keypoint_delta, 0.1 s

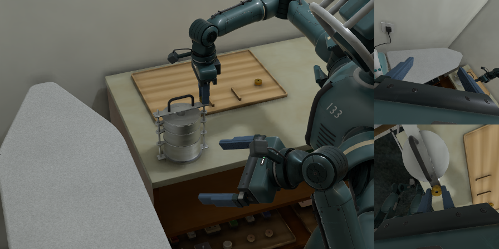R 25 1014 1471, 0 100 0, -22 0 98, 23. L 37 749 849, -81 40 43, 34 -28 90, 110. Base. Camera 1199, -1 60 80, 100 2 0

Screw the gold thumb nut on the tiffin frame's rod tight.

R500500500491500522509500478 B500500500
